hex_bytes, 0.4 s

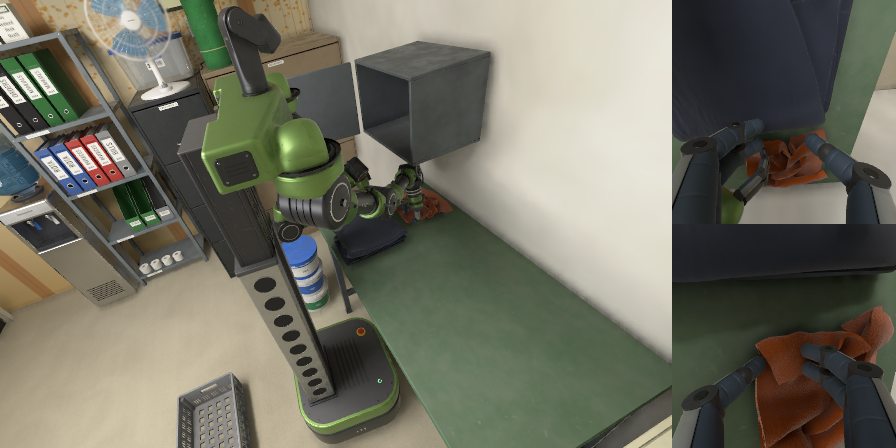R 177 905 1098, -13 94 32, -35 -34 87, 38, tips 0 -28 146, 12 27 147, -12 27 147. L 9 803 1127, 24 97 9, -21 -4 98, 44, tips 0 31 145, 12 -30 147, -12 -30 147. Base. Camera 935, -12 63 77, 98 18 0

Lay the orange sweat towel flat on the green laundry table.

7ED857824800800800B33800800800800800800800800800800800800800800800A62800800800800800800800800800800800800
